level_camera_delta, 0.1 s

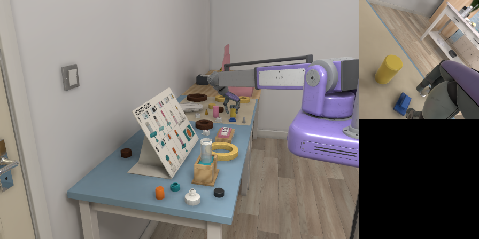R 300 537 1736, 0 100 0, 100 0 8, 18, tips 15 22 122, 15 73 123, 7 36 87, -8 32 78, -18 32 71. Base. Camera 597, -1 32 95, 100 2 0

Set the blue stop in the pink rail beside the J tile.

R501523503500500500499t500500500i500500500m500500500r500499499l500500500 B500500500
